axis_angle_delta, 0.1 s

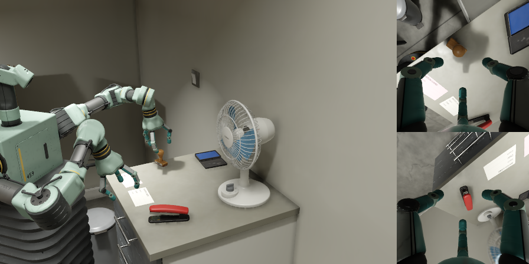R 425 31 1062, 23 30 -93, 33 87 36, 82, tips 0 -49 146, 42 25 147, -43 24 147. L 352 479 1016, 14 13 -98, 71 68 19, 83, tips 0 50 146, 43 -25 147, -42 -25 146. Camera 1065 -998 1750, -31 87 -38, 94 33 -1

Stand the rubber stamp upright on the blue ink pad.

right position: 0.0 0.0 0.0; gripper: 8.1; thumb: 0.0 0.0 0.0; index: 0.0 0.0 0.0; middle: 0.0 0.0 0.0
left position: -1.9 2.5 -0.1; rotation: 0.99 -0.08 0.10 1.0; gripper: 8.3; thumb: 0.0 0.0 0.1; index: 0.0 0.0 0.0; middle: 0.0 0.0 0.0
